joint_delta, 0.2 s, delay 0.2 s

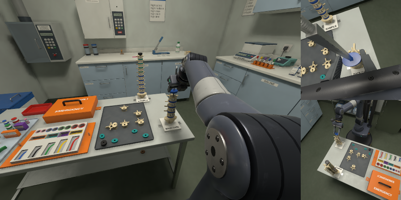R joints 18 8 74 13 60 -20, 544 -110 260, 64 0 -77, 0 -100 0, 44. Torso joints 232. Base. Head -12 32. Camera 28 134 540, 83 -18 -53, -21 -98 0

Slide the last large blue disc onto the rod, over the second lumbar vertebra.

R502501543511460480515
